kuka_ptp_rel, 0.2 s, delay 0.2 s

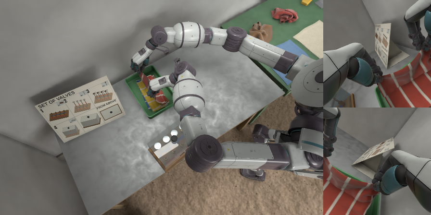R joints 122 17 -70 53 95 -56 -25, 1020 35 188, 13 20 -97, 56 79 24, 0, tips 19 48 154, 30 63 155, 6 63 155. L joints 148 30 -112 100 56 -93 114, 872 139 191, 27 13 -95, -69 -66 -29, 0, tips 22 -48 154, 31 -64 155, 6 -63 154. Torso joints 291. Base. Camera 519 630 1268, 23 -36 -91, -91 -42 -6

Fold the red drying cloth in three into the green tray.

R: PTP_REL {A1 -0.33, A2 -1.15, A3 0.08, A4 -1.49, A5 -0.18, A6 0.38, A7 -0.68}
L: PTP_REL {A1 -0.57, A2 0.47, A3 -0.34, A4 -0.28, A5 -0.84, A6 0.61, A7 -0.23}
